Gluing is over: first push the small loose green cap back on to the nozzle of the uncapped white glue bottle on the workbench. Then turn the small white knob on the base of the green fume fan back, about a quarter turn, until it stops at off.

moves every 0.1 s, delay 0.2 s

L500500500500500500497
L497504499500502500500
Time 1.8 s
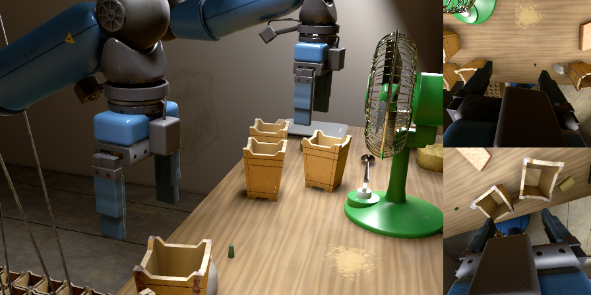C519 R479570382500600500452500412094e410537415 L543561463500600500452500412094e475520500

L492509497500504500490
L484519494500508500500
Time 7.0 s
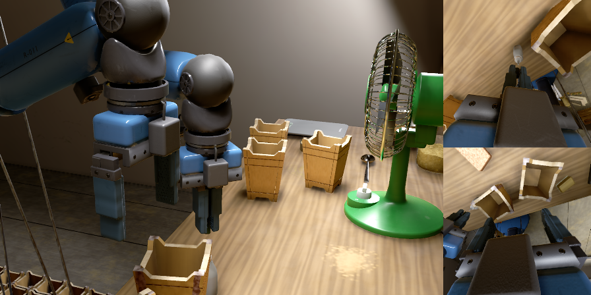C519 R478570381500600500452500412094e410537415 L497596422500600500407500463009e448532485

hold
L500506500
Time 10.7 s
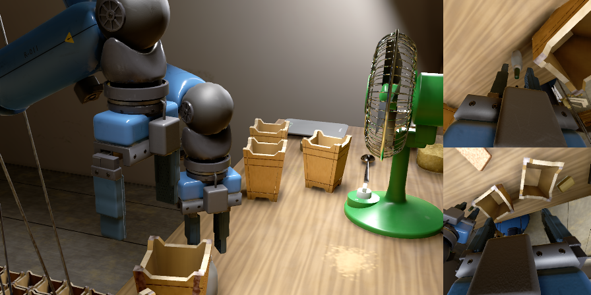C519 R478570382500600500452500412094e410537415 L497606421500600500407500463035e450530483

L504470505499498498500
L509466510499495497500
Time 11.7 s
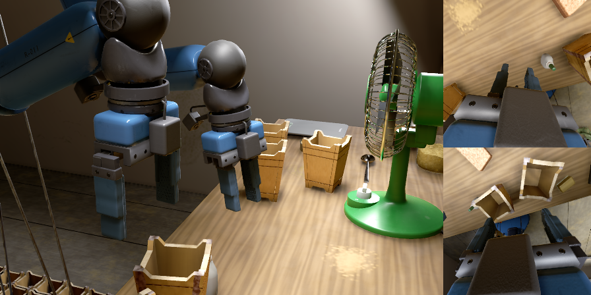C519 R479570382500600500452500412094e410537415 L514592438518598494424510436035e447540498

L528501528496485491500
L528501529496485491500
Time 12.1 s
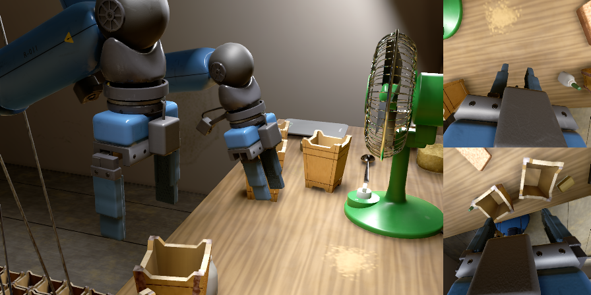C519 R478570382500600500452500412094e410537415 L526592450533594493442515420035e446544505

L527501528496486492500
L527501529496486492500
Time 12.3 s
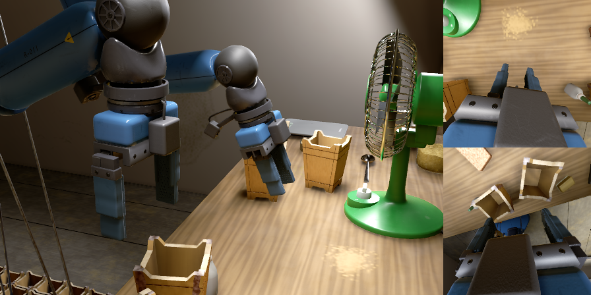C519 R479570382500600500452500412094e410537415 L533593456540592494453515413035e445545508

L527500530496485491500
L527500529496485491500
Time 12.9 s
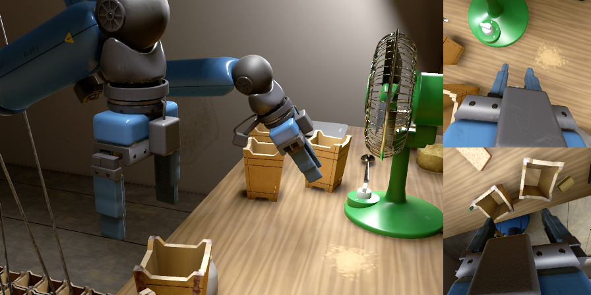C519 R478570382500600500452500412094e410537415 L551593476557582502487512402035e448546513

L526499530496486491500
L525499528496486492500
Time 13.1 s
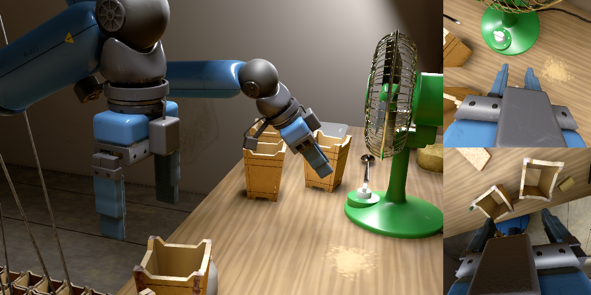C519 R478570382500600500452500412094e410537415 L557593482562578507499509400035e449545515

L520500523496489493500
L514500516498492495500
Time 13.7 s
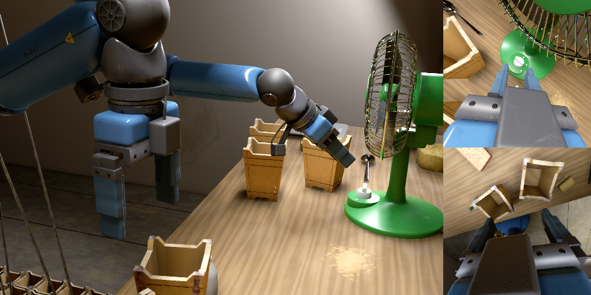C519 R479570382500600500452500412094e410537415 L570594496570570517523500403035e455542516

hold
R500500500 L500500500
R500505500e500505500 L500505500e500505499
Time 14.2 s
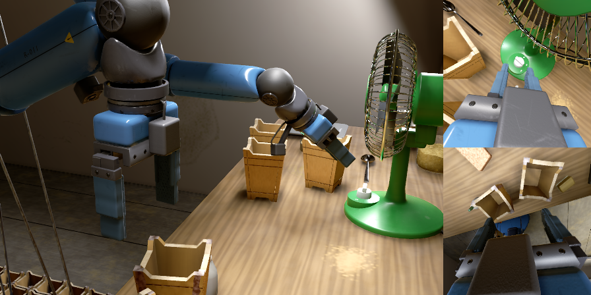C519 R479570382500600500452500412094e410537415 L570594496570570517523500403035e455542516

R500521500e500521500 L500520500e500521500
R500516500e500518500 L500516500e500518500
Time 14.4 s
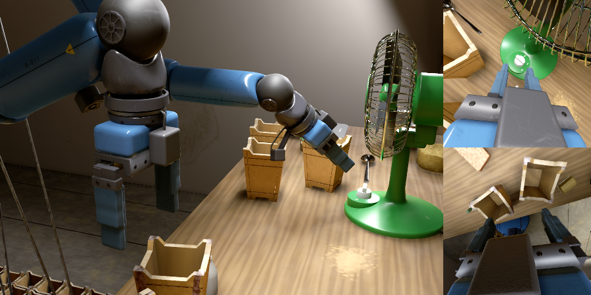C519 R478574382500600500452500412094e410539415 L570598496570570517523500403035e455545516

R500508501e500510500 L500509500e500510500
hold
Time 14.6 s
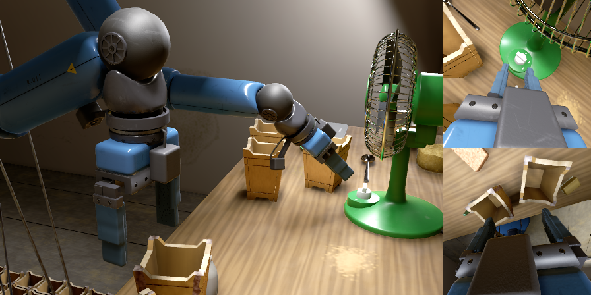C519 R478579382500600500452500412094e410544415 L570602496570570517523500403035e455550516

hold
hold
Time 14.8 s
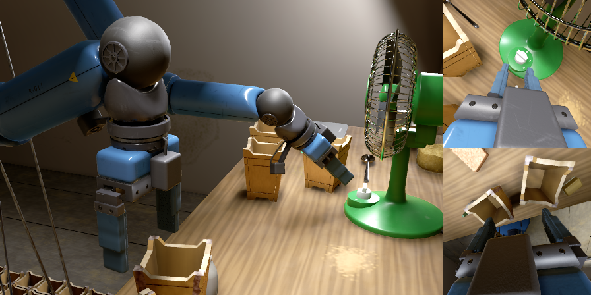C519 R479580382500600500452500412094e410547415 L570604496570570517523500403035e455552516

hold
L506505503501499495500
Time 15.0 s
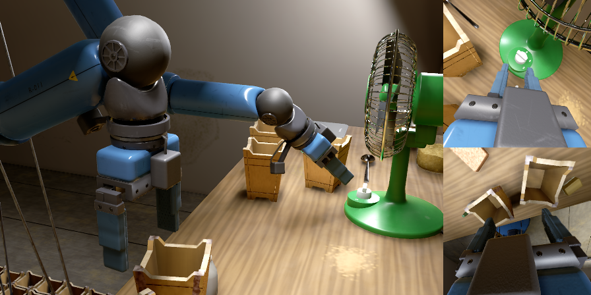C519 R479580382500600500452500412094e410546415 L570603496570570517523500403035e455552516

L512510506502499491500
L516511506502500492500
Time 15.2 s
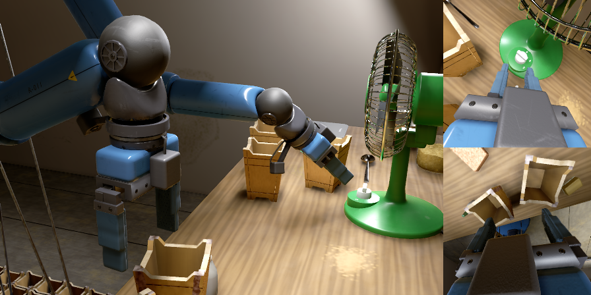C519 R478580382500600500452500412094e410546415 L570603496570569517524500403035e455552516

L517509505502500494500
L514506503
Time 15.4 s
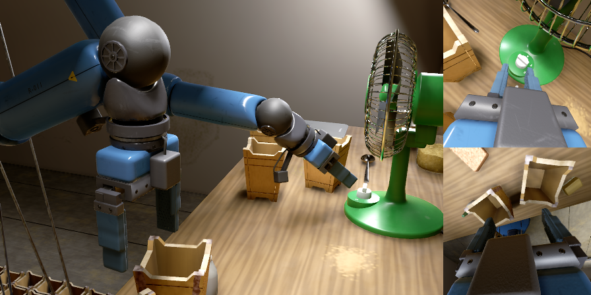C519 R478580382500600500452500412094e410546415 L573606498575563519524500403035e456552516

L510502501
L507499499
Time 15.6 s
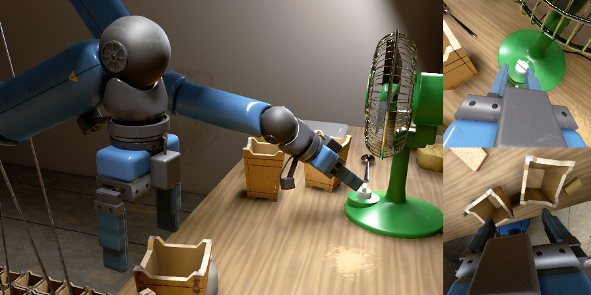C519 R479580382500600500452500412094e410546415 L577608499577560520524500403035e460549515

L505499498
L505500498
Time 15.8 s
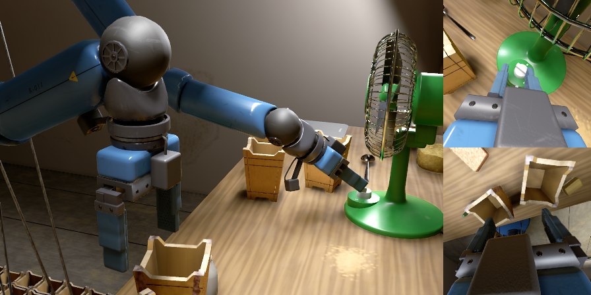C519 R479580382500600500452500412094e410546415 L579608499577560519524500403035e463547514

L506500499
L506500501
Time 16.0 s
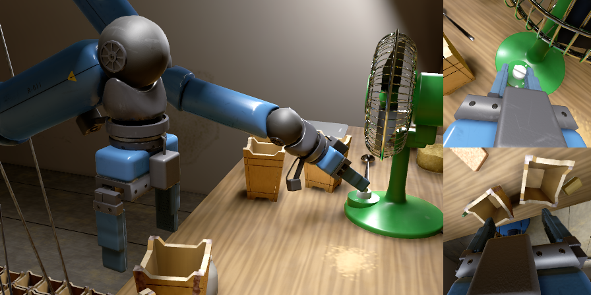C519 R478580382500600500452500412094e410546415 L580608498577560519524500403035e464546514

L505500502
L505500503
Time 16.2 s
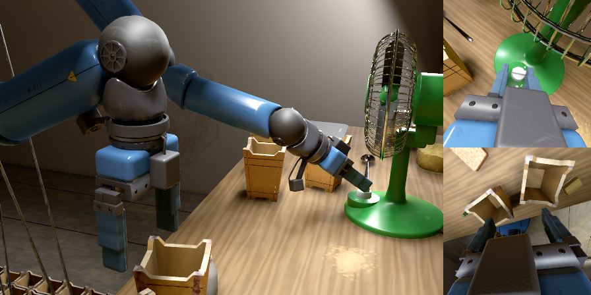C519 R478580382500600500452500412094e410546415 L581608498577560519524500403035e466544513

L505501504
L504501505500500500500
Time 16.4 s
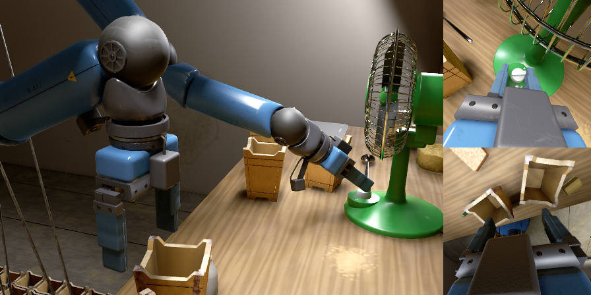C519 R478580382500600500452500412094e410546415 L582608498577560519524500403035e467543513

R500500500 L503501505
hold
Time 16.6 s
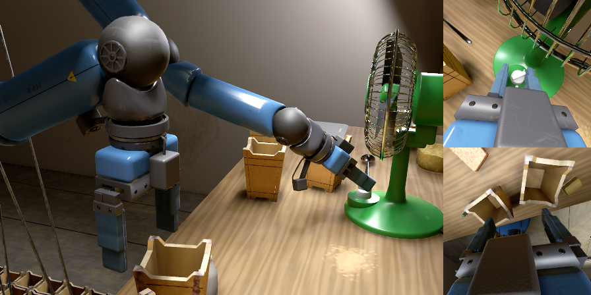C519 R478580382500600500452500412094e410546415 L583608498578560519524500403035e468542513

hold
hold
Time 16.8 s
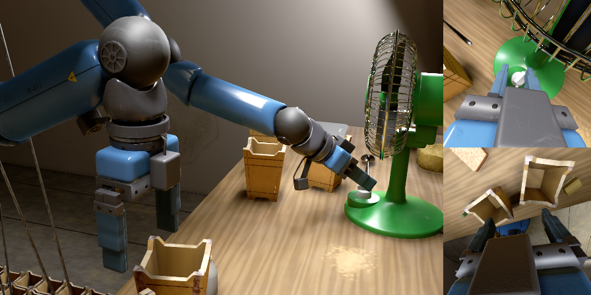C519 R478580382500600500452500412094e410546415 L584608499578560519524500403036e469542513

hold
hold
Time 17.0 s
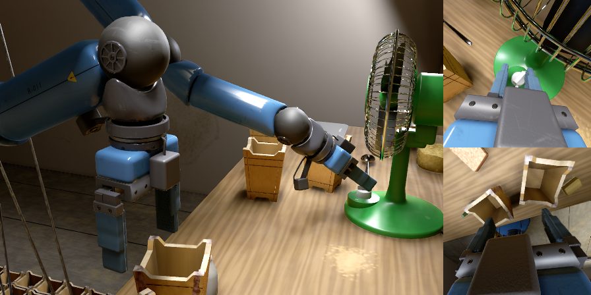C519 R478580382500600500452500412094e410547415 L584608499578560519524500403035e469542513

L494500499
L488499495500500500508
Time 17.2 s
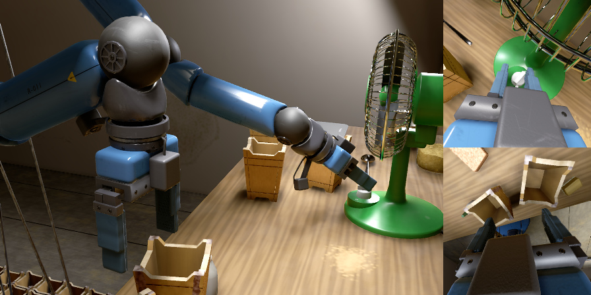C519 R478580382500600500452500412094e410547415 L584608499578560519524500403035e469542513

L479495487
R500499500 L473490480500500500521
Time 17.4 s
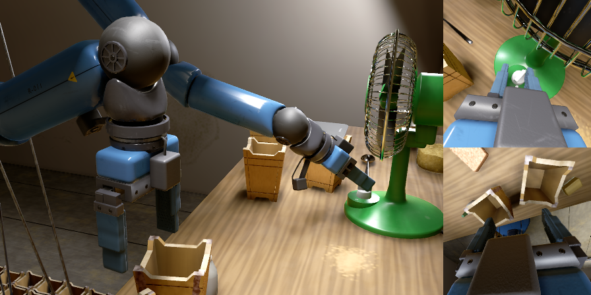C519 R478580382500600500452500412094e410547415 L582608499577560519524500403035e468543513

L470487475
L471486473500500499525
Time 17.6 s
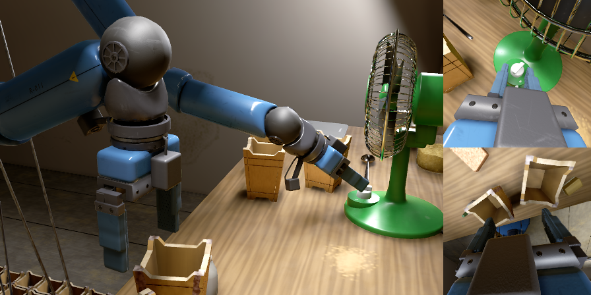C519 R479580382500600500452500412094e410547415 L577607495577561519524500403035e463547514

L478490479
L487494487
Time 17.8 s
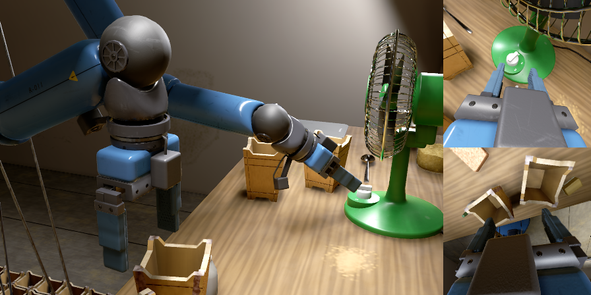C519 R479580382500600500452500412094e410546415 L571604490578560519524500403056e456551513

L494498494
R500500501
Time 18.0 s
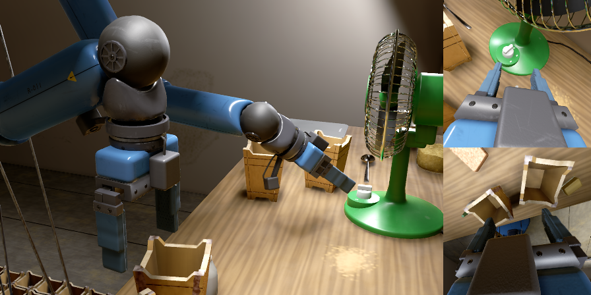C519 R478580382500600500452500412094e410546415 L566602485578560519524500403060e452553512

hold
L500499500
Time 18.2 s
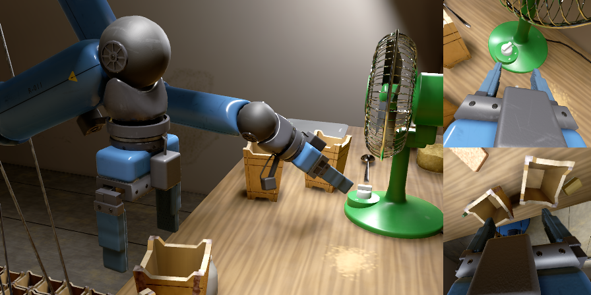C519 R479580382500600500452500412094e410546415 L565602485578560519524500403060e451554512

hold
hold
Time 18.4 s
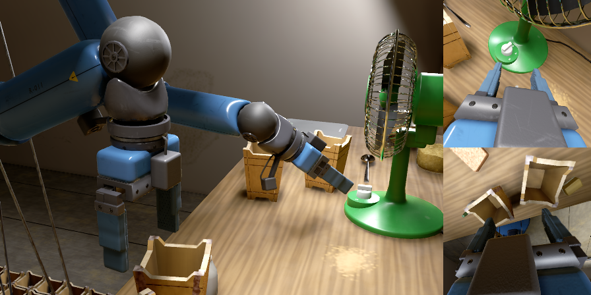C519 R479580382500600500452500412094e410546415 L565602485578560519524500403060e451554512

L500499500
L500499500
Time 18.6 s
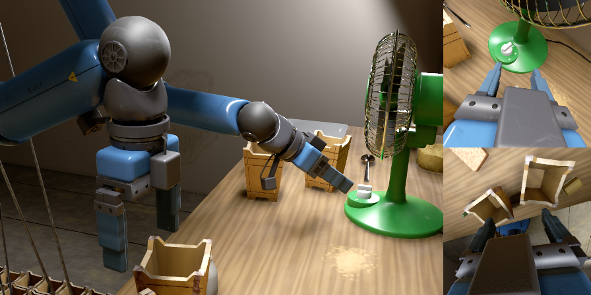C519 R478580382500600500452500412094e410546415 L565602485578560519524500403060e451554512

hold
hold
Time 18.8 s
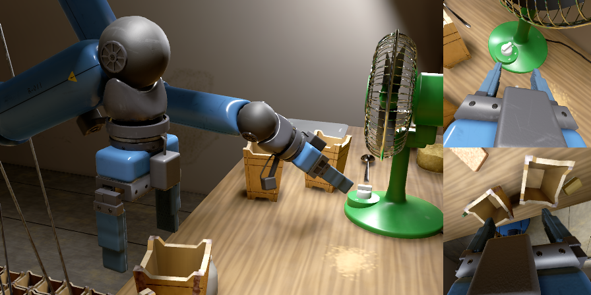C519 R478580382500600500452500412094e410546415 L565602484578560519524500403060e451554512

hold
hold
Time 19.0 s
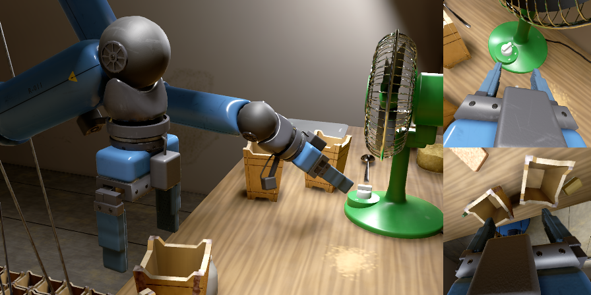C519 R478580382500600500452500412094e410547415 L565601484578560519524500403060e451554512

hold
hold
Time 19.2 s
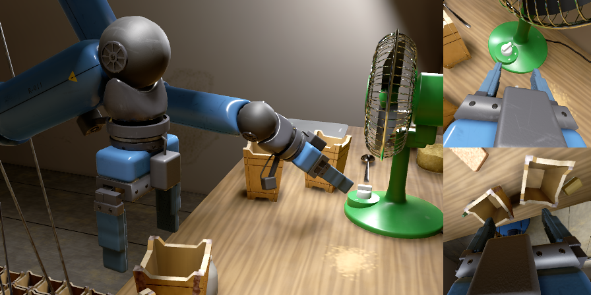C519 R478580382500600500452500412094e410547415 L565601484578560519524500403060e451554512

hold
hold
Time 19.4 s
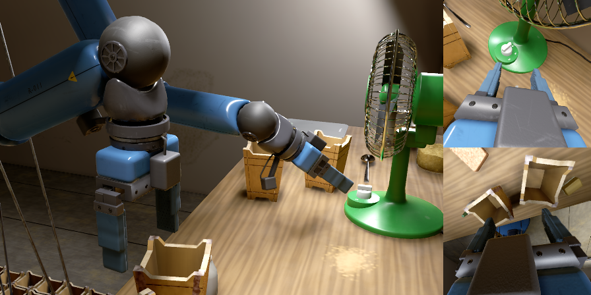C519 R478580382500600500452500412094e410547415 L565601484578560519524500403060e451554512

hold
hold
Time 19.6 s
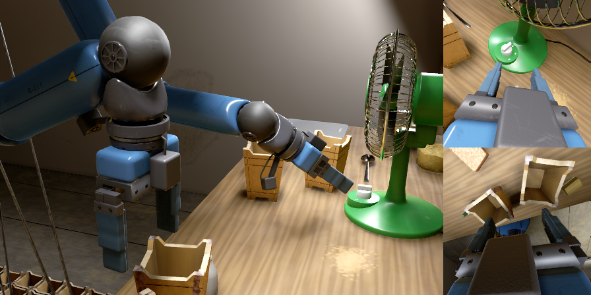C519 R478580382500600500452500412094e410547415 L565601484578560519524500403060e451554512

hold
hold
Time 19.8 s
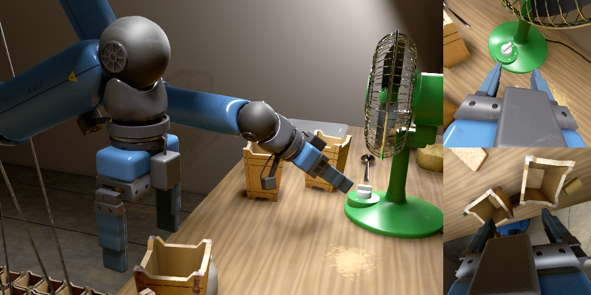C519 R478580382500600500452500412094e410546415 L565601484578560519524500403060e451554512

hold
hold
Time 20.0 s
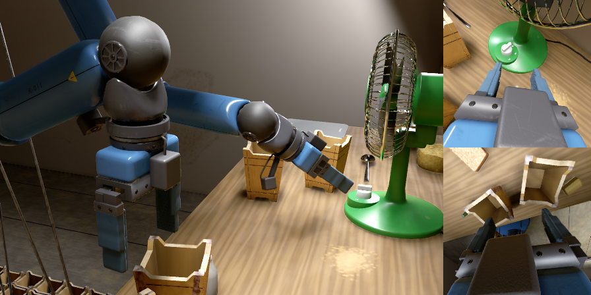C519 R478580382500600500452500412094e410546415 L565601484578560519524500403060e451554512

hold
hold
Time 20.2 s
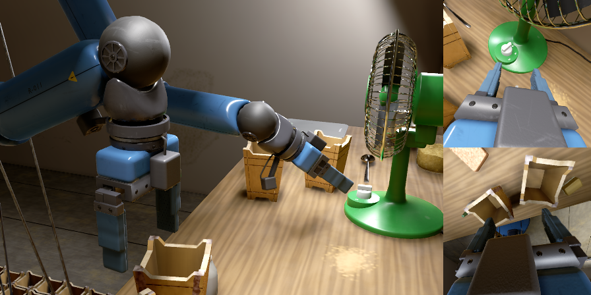C519 R478580382500600500452500412094e410546415 L565601484578560519524500403060e451554512

hold
hold
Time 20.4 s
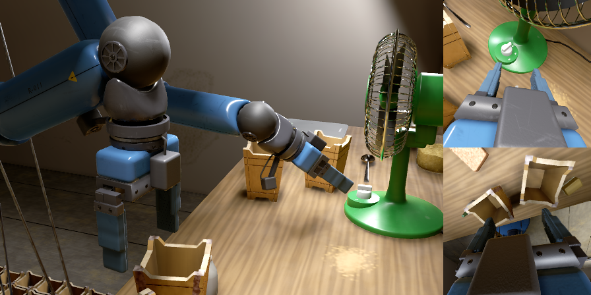C519 R478580382500600500452500412094e410546415 L565601484578560519524500403060e451554512

hold
hold
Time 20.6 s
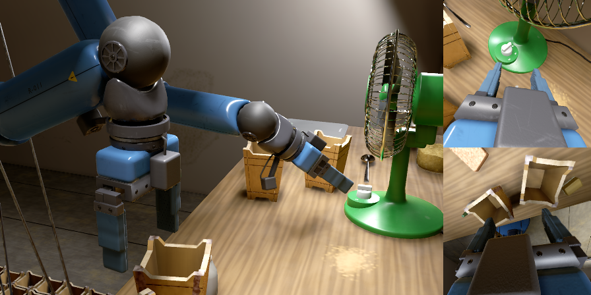C519 R478580382500600500452500412094e410546415 L565601484578560519524500403060e451554512

hold
hold
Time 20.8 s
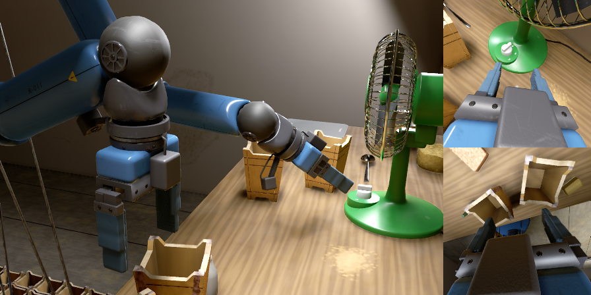C519 R478580382500600500452500412094e410546415 L565601484578560519524500403060e451554512

hold
hold
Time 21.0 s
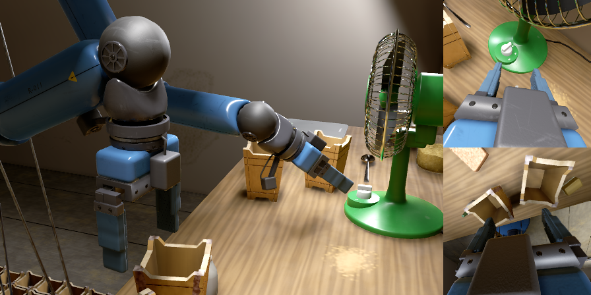C519 R478580382500600500452500412094e410546415 L565601484578560519524500403060e451554512

done
